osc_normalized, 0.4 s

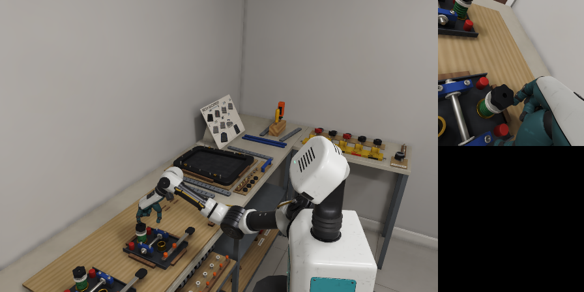R 615 -436 901, 0 0 -100, 95 32 0, 38, tips 15 13 124, 13 87 126, 7 44 74, -10 40 66, -21 39 60. Base. Camera 183 653 1773, 12 -90 -42, -99 -14 2

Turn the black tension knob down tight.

[-0.120, 0.164, 0.002, -0.005, -0.004, 0.049, 0.31, 0.000, 0.000, 0.000, 0.003, -0.023, -0.001, 0.000, 0.000, 0.000, 0.000, 0.000, 0.000, 0.000, 0.000, 0.000, 0.000, 0.000, 0.000]
